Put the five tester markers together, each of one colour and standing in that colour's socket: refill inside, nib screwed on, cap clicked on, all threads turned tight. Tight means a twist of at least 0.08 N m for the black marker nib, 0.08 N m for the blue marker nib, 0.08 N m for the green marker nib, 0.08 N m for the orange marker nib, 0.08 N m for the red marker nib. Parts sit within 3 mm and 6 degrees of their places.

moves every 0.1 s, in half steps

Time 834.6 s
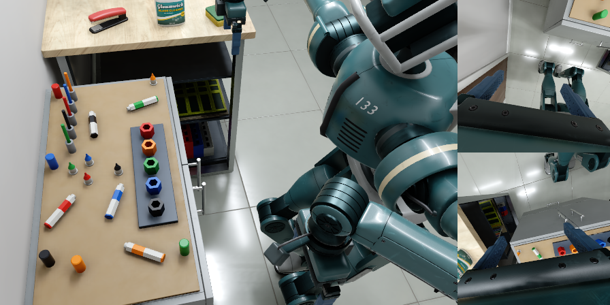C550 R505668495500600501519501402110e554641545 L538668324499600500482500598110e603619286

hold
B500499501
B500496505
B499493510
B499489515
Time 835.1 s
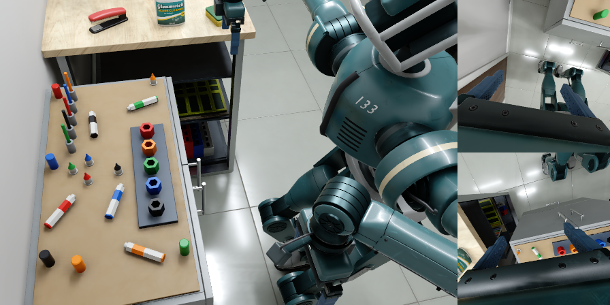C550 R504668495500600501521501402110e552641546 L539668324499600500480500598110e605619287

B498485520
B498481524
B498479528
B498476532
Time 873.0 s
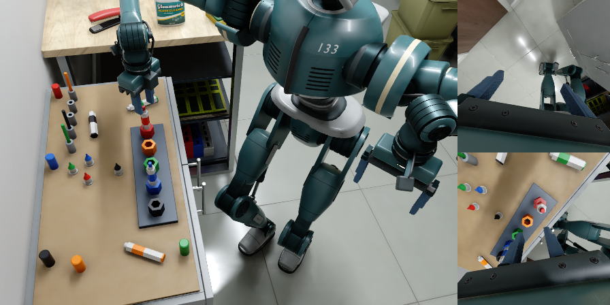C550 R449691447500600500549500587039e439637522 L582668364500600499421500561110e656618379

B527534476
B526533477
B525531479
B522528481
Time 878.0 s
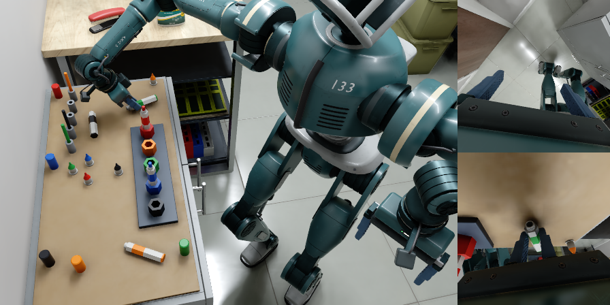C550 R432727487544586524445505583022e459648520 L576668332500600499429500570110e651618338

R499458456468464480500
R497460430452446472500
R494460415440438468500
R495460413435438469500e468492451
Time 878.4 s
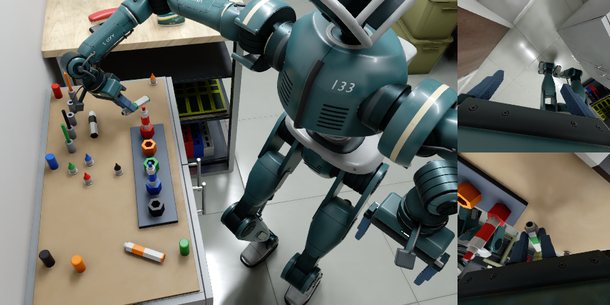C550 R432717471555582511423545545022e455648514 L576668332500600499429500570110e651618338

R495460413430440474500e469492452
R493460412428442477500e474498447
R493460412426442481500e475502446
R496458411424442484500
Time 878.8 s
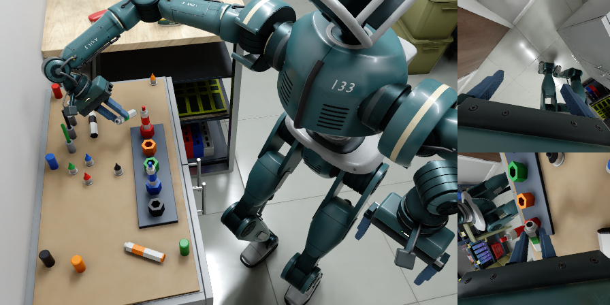C550 R430708452567574495427565478022e449647503 L576668332500600499429500570110e651618338

R497458412421446487500
R501458414420448489500
R526464418418452492500
R560472423417456494500
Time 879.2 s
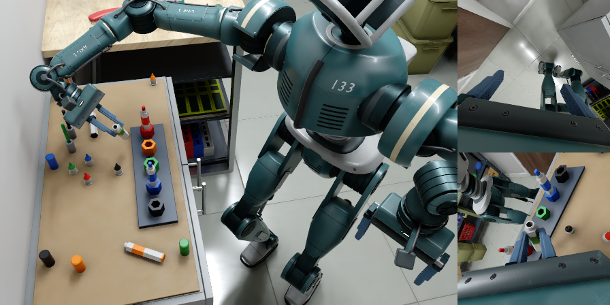C550 R435700433577560482452537420022e446649493 L575668332500600499429500570110e651618338

R590482439425464496500
R602494455437472498500
R579506472459482500500e511504531
R543514487479492500500e503498511
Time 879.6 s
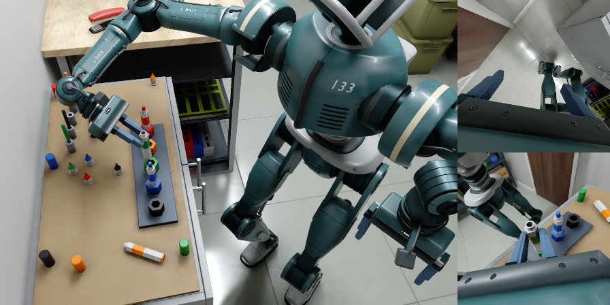C550 R452699424582551474469502405022e448652499 L576668332500600499429500570110e651618338

R518512496491498500500e502500505
Re501502503
hold
hold
hold
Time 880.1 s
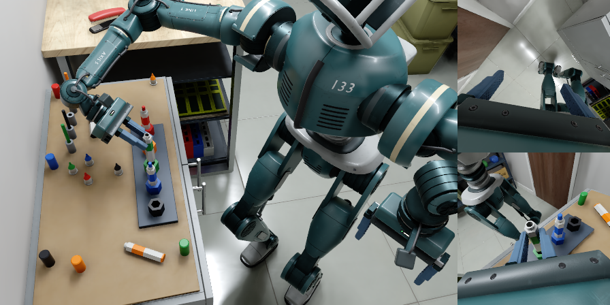C550 R454700424582550473470499405022e448652499 L576668332500600499429500570110e651618338

R497504501
R496506500
R498508499
R500510500
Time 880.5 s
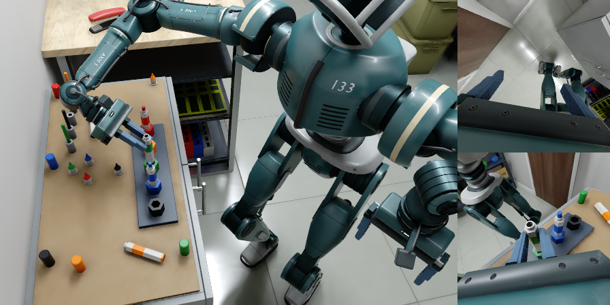C550 R453702424582550473470500405022e448652499 L576668332500600499429500570110e651618338

R500512500
R500512500
R500512500
R500512500
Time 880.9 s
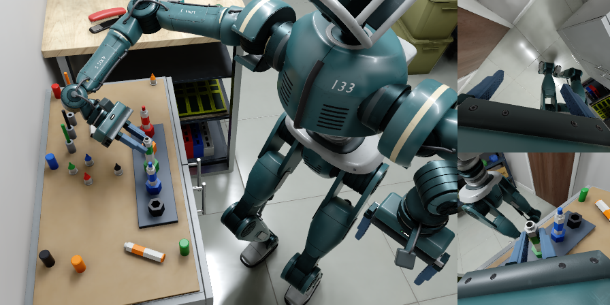C550 R453704424582550473469499405022e448653498 L576668332500600499429500570110e651618338

R500512500
R500510500
R500510500
R500512500
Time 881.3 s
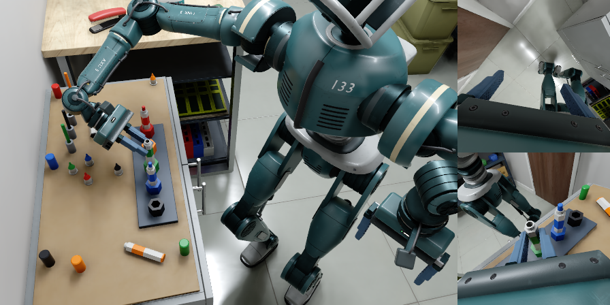C550 R453707424582550473469500405022e448654498 L576668332500600499429500570110e651618338

R500512500
R499510502
R499510502
R500512500
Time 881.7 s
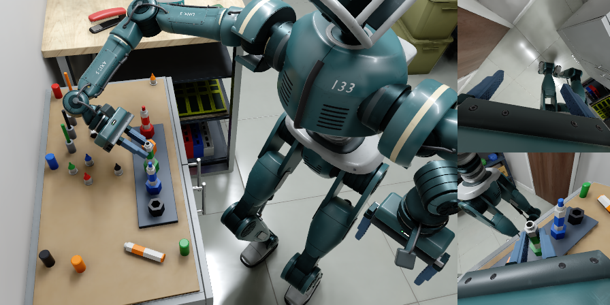C550 R453709424582550473469499405022e448655497 L576668332500600499429500570110e651618338

R500512500
R500512500
R500508500
hold
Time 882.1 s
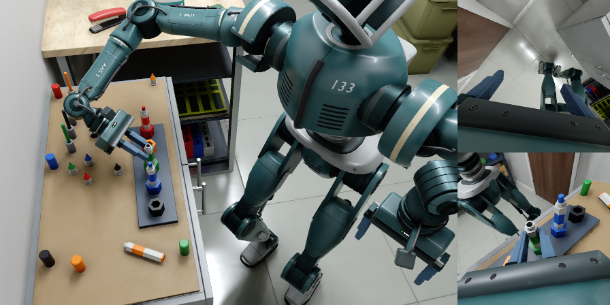C550 R453711424583550473470499405022e448655496 L576668332500600499429500570110e651618338

hold
R500502500499500502517
hold
hold
hold
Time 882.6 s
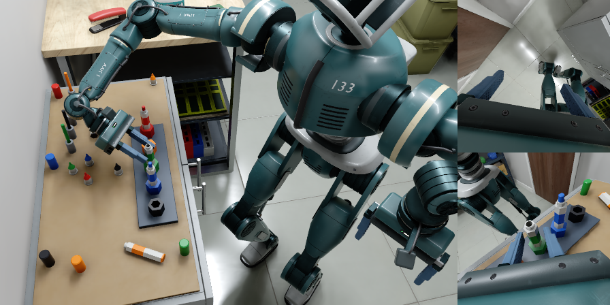C550 R453711424582550473470499405039e448655497 L576668332500600499429500570110e651618338

R496494503
R481474506
R467458510502502501500
R468464517507506504500
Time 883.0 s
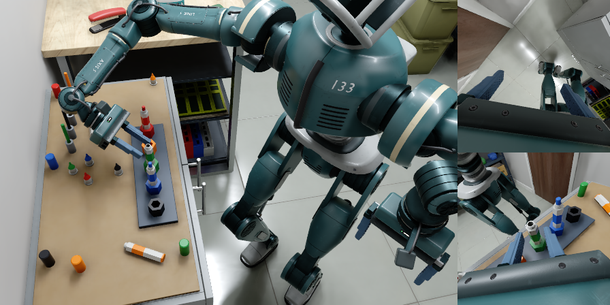C550 R449706425582551473469499405039e448654497 L576668332500600499429500570110e651618338

R469482529513512509500
R447504556525524520500
R422520581535534528500
R409528596537542532500
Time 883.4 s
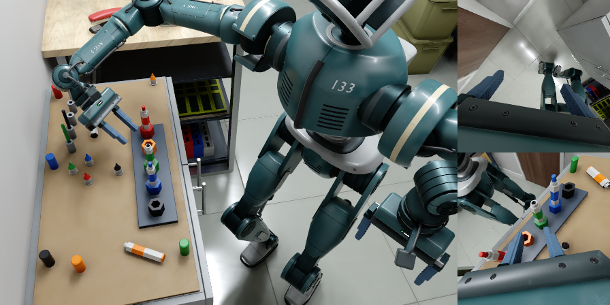C550 R438706437569566470452510413039e451650506 L576668332500600499429500570110e651618338

R405530601535548532500
R403528600530552532500
R403526600526554532500
R402524602521556532500
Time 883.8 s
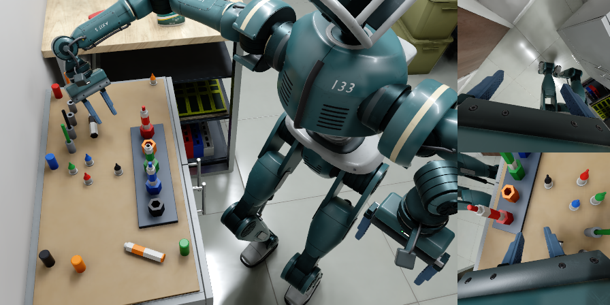C550 R416712459537587467420512441039e457649517 L576668332500600499429500570110e651618338

R408526594516552529500
R432530570510540524500
R458530543505524516500
R481518519502510508500
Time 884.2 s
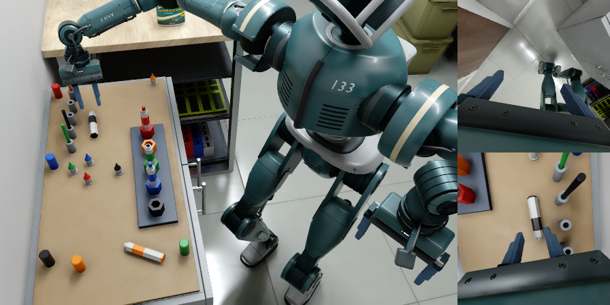C550 R401718475511594467405501469039e462648523 L576668332500600499429500570110e651618338

R494506506
R500502500
R501500498500500500500
hold
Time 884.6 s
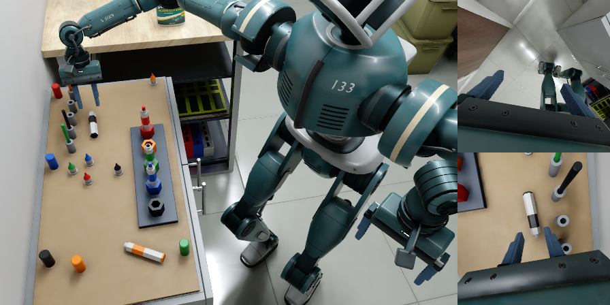C550 R400719475510594468404500470039e462648523 L576668332500600499429500570110e651618338

R501504498
R501524489
R502544483
R503550481
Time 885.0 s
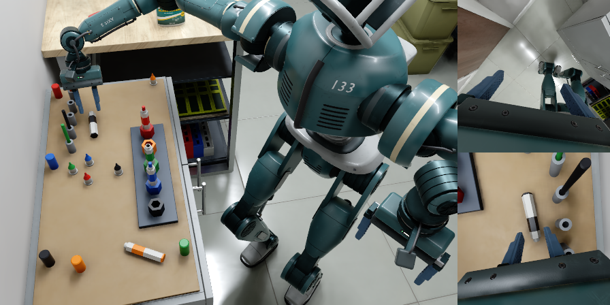C550 R400724473510594468404500470039e460649521 L576668332500600499429500570110e651618338

R504542484
R504524493
R501506498
hold
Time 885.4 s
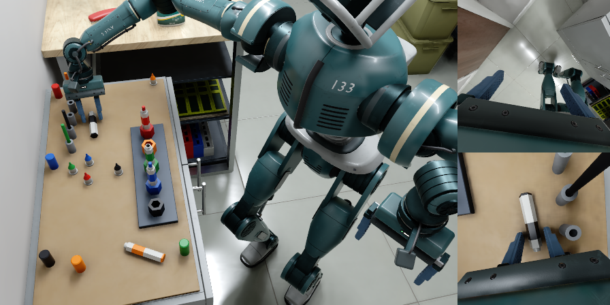C550 R401730471510594468404500470039e459650519 L576668332500600499429500570110e651618338

hold
R500500500500502500461
hold
hold
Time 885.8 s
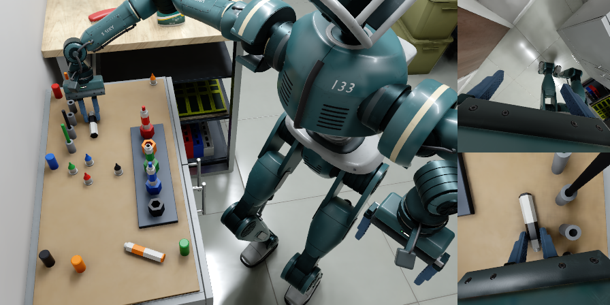C550 R401730471510594467404500471023e459650519 L576668332500600499429500570110e651618338

hold
hold
hold
R500492500501500498500
R501464498501506494500
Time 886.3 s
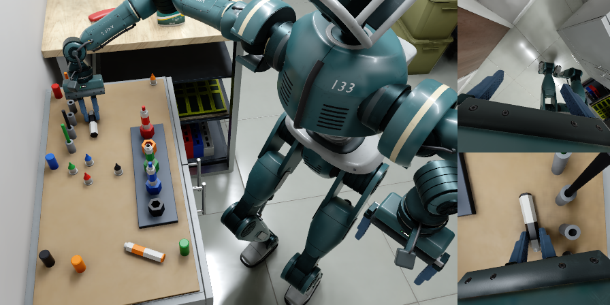C550 R401728471511594468404501472022e459650519 L576668332500600499429500570110e651618338

R506436494501516485500
R518426476504530472500
R531430451508542459500
R548452424514552449500
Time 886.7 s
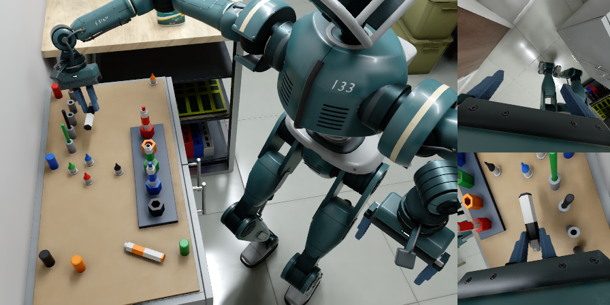C550 R406713464525591468403525498022e458649518 L576668332500600499429500570110e651618338

R561472404520558442500
R568480396523558440500
R566482395528558440500e468502442
R566480395534556441500e469502435
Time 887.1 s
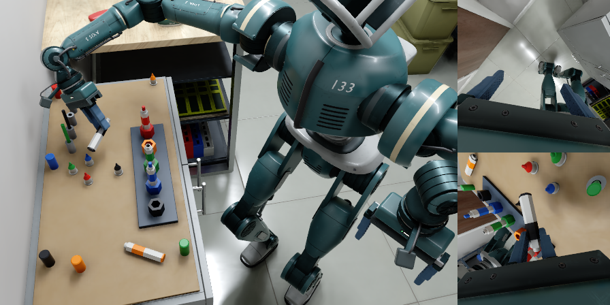C550 R421708441550580469433559544022e451650507 L576668332500600499429500570110e651618338

R565478396538554443500e472504435
R565478396540552442500e475506432
R563478396543548441500e477506424
R562478397547542442500
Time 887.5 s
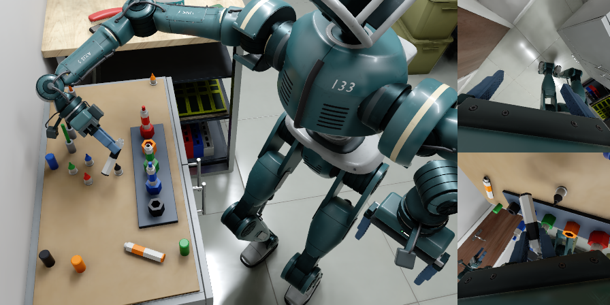C550 R436703418572563470483557580022e446651491 L576668332500600499429500570110e651618338

R564478398552540442500
R565478396556536442500
R567478402555530445500
R579484422547524455500
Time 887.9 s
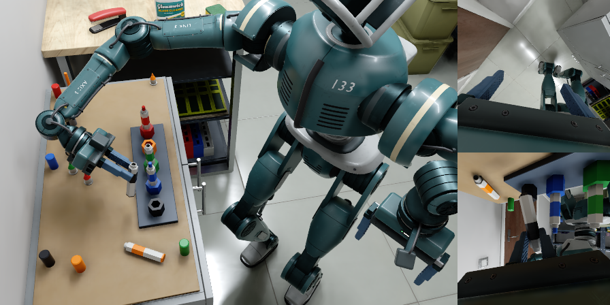C550 R451699396587541472522518596022e444654473 L576668332500600499429500570110e651618338

R582492444539518466500
R556504471522510480500
R529514488509504491500
R510512499
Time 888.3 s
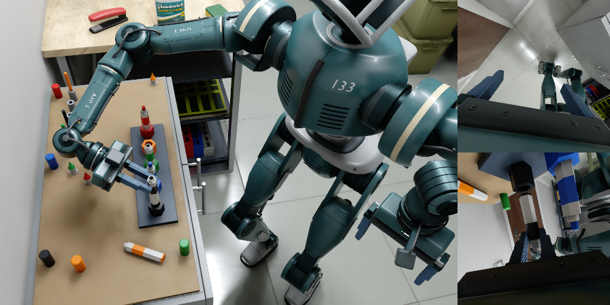C550 R461700390590534472529500596022e444657469 L576668332500600499429500570110e651618338

R502504501500500500500
R499500502500500500500
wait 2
R497502501
R497502501498500499500
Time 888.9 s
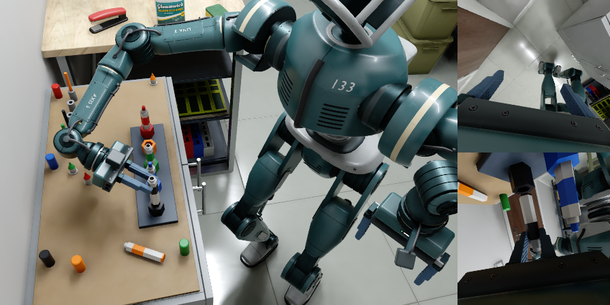C550 R461700391590534472529500596022e444657469 L576668332500600499429500570110e651618338

R500506500
R500510500
R500512500
R500512500
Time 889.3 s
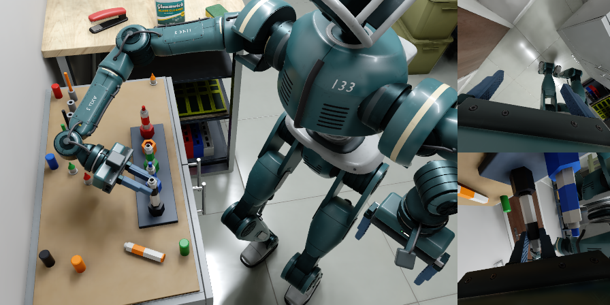C550 R461702391590533472529501596022e445658469 L576668332500600499429500570110e651618338

R500512500
R500510500
R500510500
R500512500e500498496
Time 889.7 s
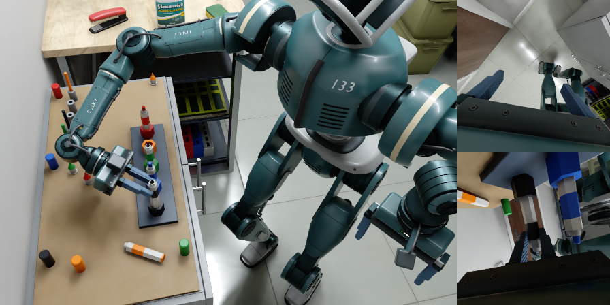C550 R461704391590533472529501596022e445659468 L576668332500600499429500570110e651618338

R500512500
R500510500
R500510500
R500512500
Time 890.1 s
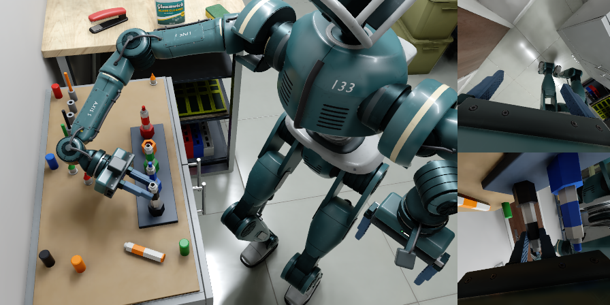C550 R461707391590533472529501596022e445660467 L576668332500600499429500570110e651618338

R500512500
R500512500
R500512500
R500510500
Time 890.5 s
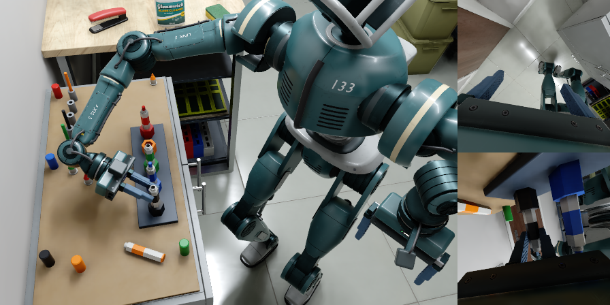C550 R461709391590533472529501596022e445661466 L576668332500600499429500570110e651618338

R500506500
hold
hold
R500502500502500501517
hold
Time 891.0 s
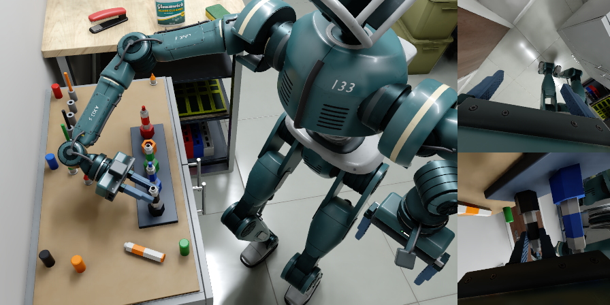C550 R461710391590533472529501596022e445661466 L576668332500600499429500570110e651618338

hold
hold
R495494502
R478476506
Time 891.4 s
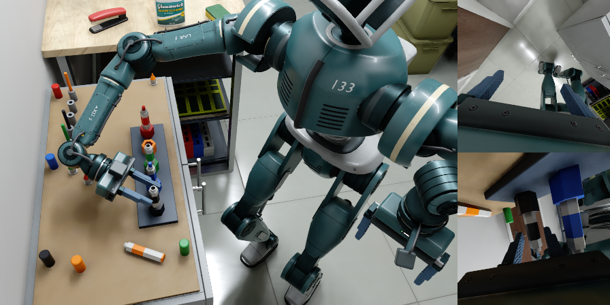C550 R461710391590533472529500596039e445661466 L576668332500600499429500570110e651618338

R468462508494498503500
R478460506480492512500
R490464501464484521500
R495472493449474531500
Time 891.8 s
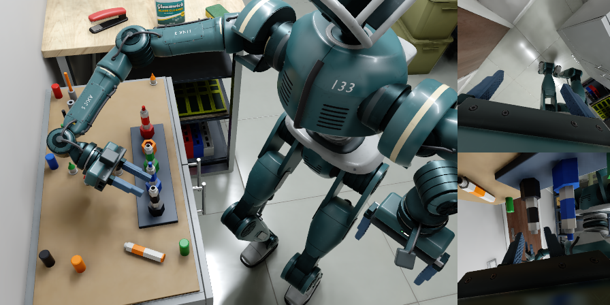C550 R456702392589537472523517596039e444657468 L576668332500600499429500570110e651618338

R494482485439468537500
R494500478433464539500
R491516475435460540500
R490522472438458539500
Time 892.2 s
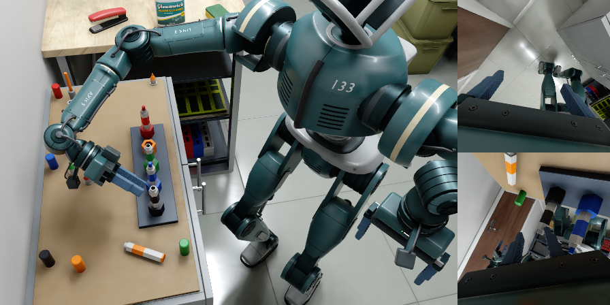C550 R455701388583550475486562577039e445657466 L576668332500600499429500570110e651618338

R490520472439456537500e504500472
R492520473439452537500
R490518472441450538500
R490520472443448538500
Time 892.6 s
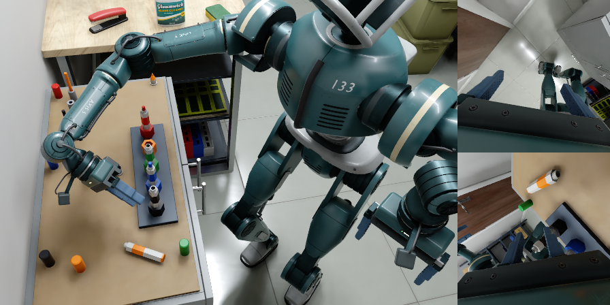C550 R452706382576561477446578531039e445658460 L576668332500600499429500570110e651618338

R490520472446446537500
R490520472446444537500
R489518474449442536500
R489518474451440535500
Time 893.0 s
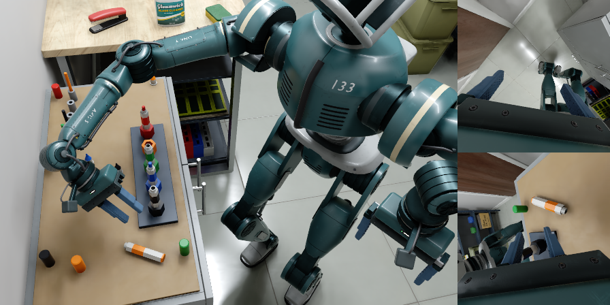C550 R450710375566572480425561473039e447659453 L576668332500600499429500570110e651618338

R490518472454438534500
R490520472455434533500
R487518473457434534500
R489518474461434531500
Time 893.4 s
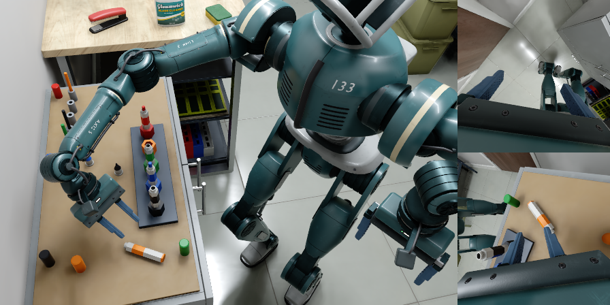C550 R448714369555581483441524423039e449659446 L576668332500600499429500570110e651618338

R490518476467438528500
R493524483478456520500
R496526491487474511500
R499516497493490505500
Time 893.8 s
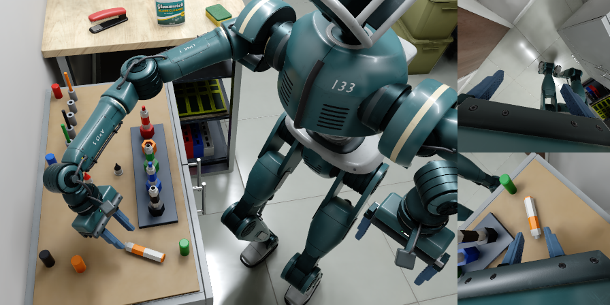C550 R446719365548586485469501405039e452661441 L576668332500600499429500570110e651618338

hold
R499500502500500500500
hold
hold
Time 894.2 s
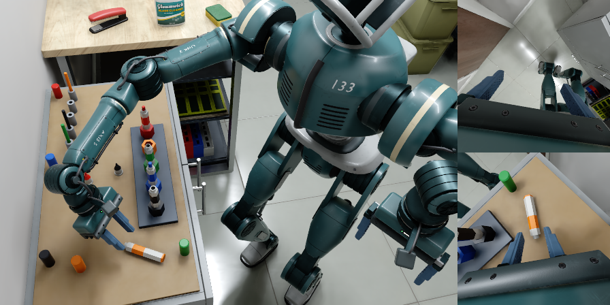C550 R446720365548587485470500405039e452661441 L576668332500600499429500570110e651618338

R512520495
R523540492
R524546493
R521538495
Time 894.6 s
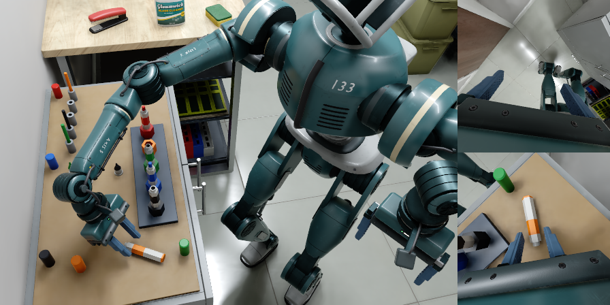C550 R450726364548586485470500405039e453664441 L576668332500600499429500570110e651618338

R514522496
R504506497
hold
R500500500
